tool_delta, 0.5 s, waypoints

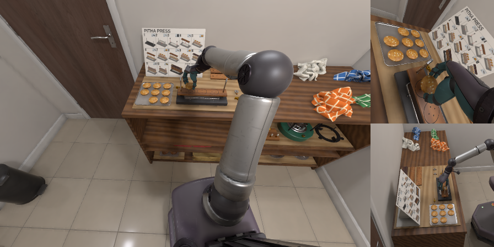R 28 486 657, 0 100 0, -61 0 79, 50, tips 15 13 124, 24 78 126, 7 79 125, -10 41 61, -21 40 55. Base. Camera 600, 0 80 61, 100 0 0

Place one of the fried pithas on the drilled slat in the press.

R501496516500501500486t500505500i500498500m500498500r500500500l500500500
